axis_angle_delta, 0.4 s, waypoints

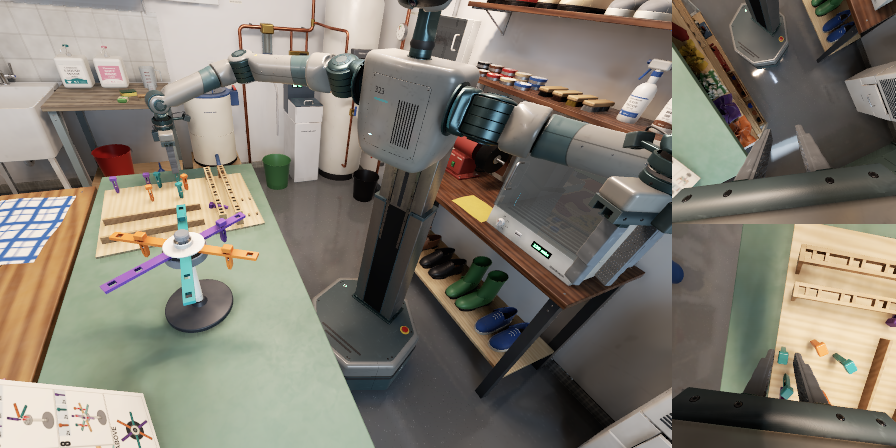R 476 -750 961, -1 1 -100, 35 94 0, 35. L 362 551 1273, -1 1 -100, -70 71 1, 44. Base. Camera 912 448 1595, -63 -49 -60, -67 74 10

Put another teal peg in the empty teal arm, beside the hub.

right position: 0.0 0.0 -0.3; rotation: -0.12 -0.48 -0.87 1.0; gripper: 0.9
left position: 0.0 0.1 0.0; rotation: -0.60 0.07 0.80 0.5
base: 0.0 0.0 0.0
